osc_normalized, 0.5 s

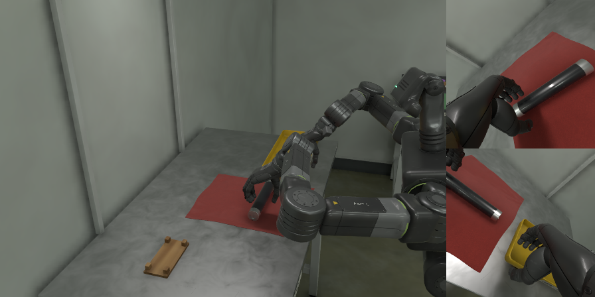R 435 -184 74, 0 0 -100, 100 -2 0, 52, tips 15 13 124, 21 80 126, 4 80 125, -12 81 122, -28 83 109. L 515 65 67, 1 0 -100, -100 2 -1, 52, tips 15 -13 124, 22 -80 126, 4 -80 125, -13 -81 122, -27 -83 109. Base. Camera 215 1193 793, 32 -84 -43, -94 -34 -4

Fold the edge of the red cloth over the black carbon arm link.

[-0.021, 0.340, -0.203, 0.000, 0.008, 0.000, -0.08, 0.000, 0.000, 0.000, 0.000, 0.000, 0.000, 0.000, 0.000, 0.000, 0.000, 0.000, 0.000, 0.000, 0.000, 0.000, -0.389, 0.326, -0.180, -0.002, 0.002, 0.007, -0.08, 0.000, 0.000, 0.000, 0.000, 0.000, 0.000, 0.000, 0.000, 0.000, 0.000, 0.000, 0.000, 0.000, 0.000, 0.000, 0.000, 0.000, 0.000]
